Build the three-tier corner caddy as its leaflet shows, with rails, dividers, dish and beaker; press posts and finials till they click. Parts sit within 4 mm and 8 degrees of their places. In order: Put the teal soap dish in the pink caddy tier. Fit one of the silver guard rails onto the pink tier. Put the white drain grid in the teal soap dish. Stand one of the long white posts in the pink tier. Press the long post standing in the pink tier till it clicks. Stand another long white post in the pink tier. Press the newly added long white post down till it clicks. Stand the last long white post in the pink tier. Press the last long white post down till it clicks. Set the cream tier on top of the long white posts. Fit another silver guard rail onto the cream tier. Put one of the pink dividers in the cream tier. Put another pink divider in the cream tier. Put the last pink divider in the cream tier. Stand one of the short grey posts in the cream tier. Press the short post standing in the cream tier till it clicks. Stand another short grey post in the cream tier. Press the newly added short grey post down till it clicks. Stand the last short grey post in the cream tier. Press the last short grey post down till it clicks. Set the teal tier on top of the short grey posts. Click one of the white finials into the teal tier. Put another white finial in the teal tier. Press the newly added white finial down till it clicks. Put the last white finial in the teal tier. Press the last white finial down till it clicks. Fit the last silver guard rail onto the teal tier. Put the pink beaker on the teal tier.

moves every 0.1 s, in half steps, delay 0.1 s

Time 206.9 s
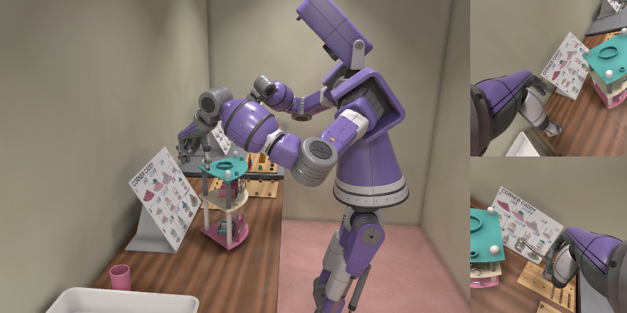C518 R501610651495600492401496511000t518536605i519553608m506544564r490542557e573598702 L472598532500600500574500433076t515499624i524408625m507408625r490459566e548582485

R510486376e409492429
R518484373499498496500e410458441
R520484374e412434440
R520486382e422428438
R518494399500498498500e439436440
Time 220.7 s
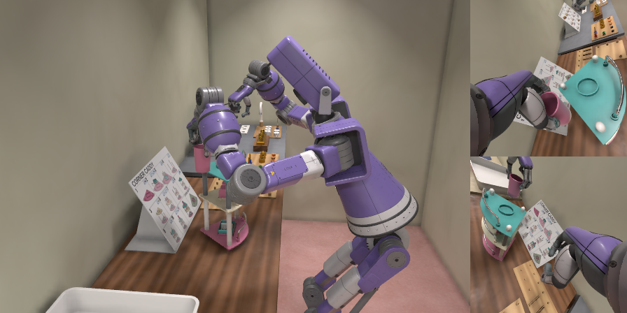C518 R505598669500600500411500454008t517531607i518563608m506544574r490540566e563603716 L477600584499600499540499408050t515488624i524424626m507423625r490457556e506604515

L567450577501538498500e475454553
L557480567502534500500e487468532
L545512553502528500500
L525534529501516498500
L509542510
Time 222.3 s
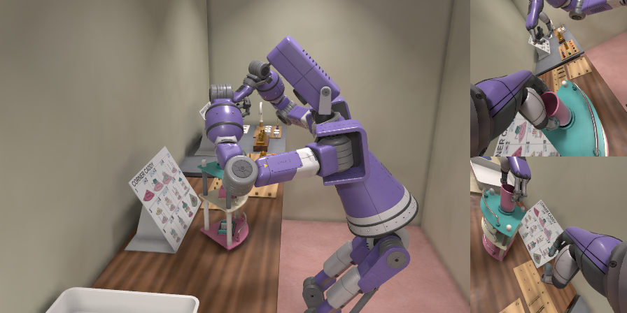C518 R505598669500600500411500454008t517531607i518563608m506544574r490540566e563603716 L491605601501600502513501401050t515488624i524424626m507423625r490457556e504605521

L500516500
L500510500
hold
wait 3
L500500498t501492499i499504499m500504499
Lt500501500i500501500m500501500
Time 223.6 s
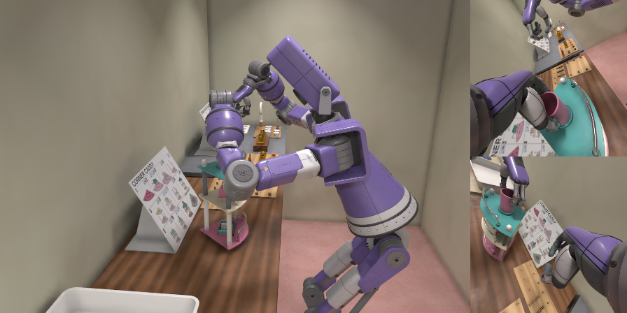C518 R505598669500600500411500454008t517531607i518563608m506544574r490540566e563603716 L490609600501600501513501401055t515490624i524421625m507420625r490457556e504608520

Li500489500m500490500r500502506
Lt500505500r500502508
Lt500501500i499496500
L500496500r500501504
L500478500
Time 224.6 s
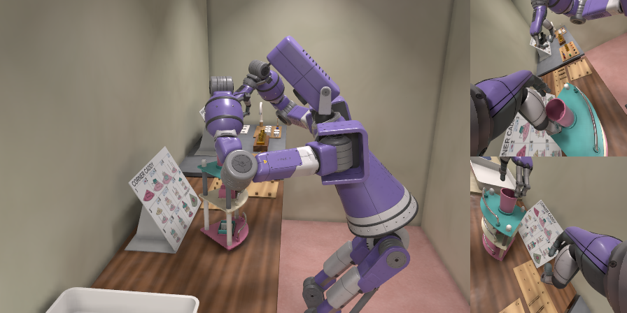C518 R505598669500600500411500454008t517531607i518563608m506544574r490540566e563603716 L492596597501600501513501401072t515497624i523409626m507410625r490460566e503600521

L524492418
L530496401
L532496398
L529496405
L521498430
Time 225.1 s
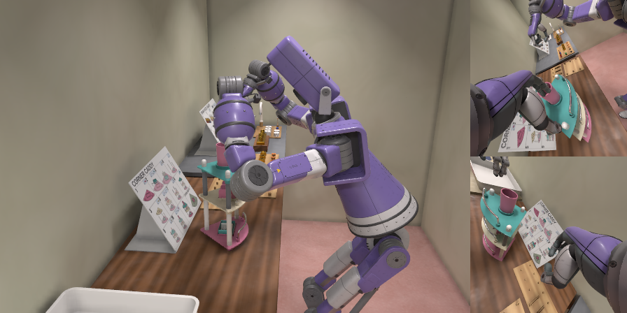C518 R505598669500600500411500454008t517531607i518563608m506544574r490540566e563603716 L499595573500600502513502401072t515497624i523409626m507410625r490460566e514603502

L514500454e530498462
L507500478
hold
hold
L498500500
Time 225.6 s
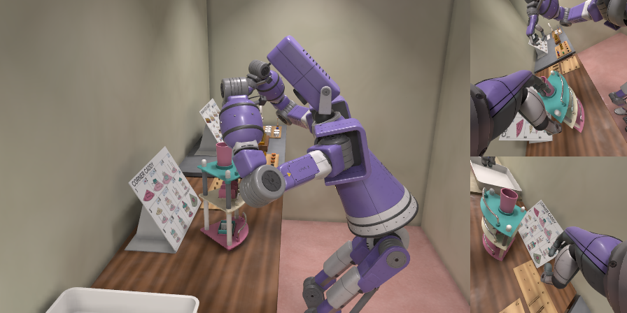C518 R505598669500600500411500454008t517531607i518563608m506544574r490540566e563603716 L501595566501600502513502401072t515497624i523409626m507410625r490460566e518603497

hold
hold
hold
hold
hold
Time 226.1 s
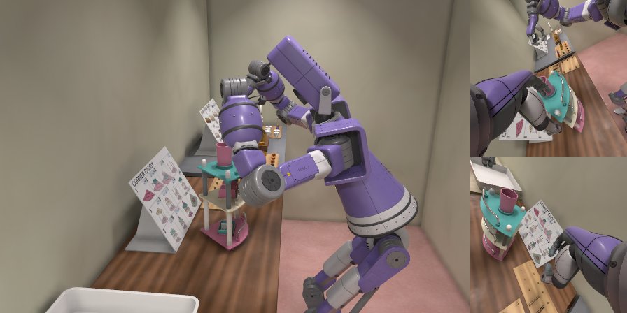C518 R505598669500600500411500454008t517531607i518563608m506544574r490540566e563603716 L501594566501600502513501401072t515497624i523409626m507410625r490460566e518602497

hold
hold
hold
hold
hold
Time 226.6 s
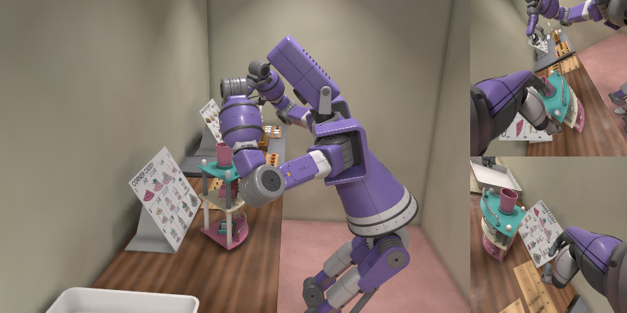C518 R505598669500600500411500454008t517531607i518563608m506544574r490540566e563603716 L501594566501600502513501401072t515497624i523409626m507410625r490460566e518602497

done
